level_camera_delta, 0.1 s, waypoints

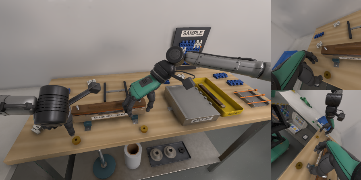R 23 342 305, -5 100 -2, -95 -5 -31, 53, tips 15 13 125, 23 81 126, 6 81 126, -10 40 66, -21 39 59. L -223 366 247, -1 100 2, 76 3 -65, 48, tips 15 -15 124, 24 -78 125, 6 -79 126, -10 -40 66, -21 -39 59. Base. Head -12 31. Camera 1302, 2 63 78, 100 -3 0

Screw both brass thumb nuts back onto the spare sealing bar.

R510524493501481497501t500499500i501500500m500500500r500500500l500500500 L506520494499490499499t500501500i500500500m500500500r500500500l500500500 B500500500 E502501
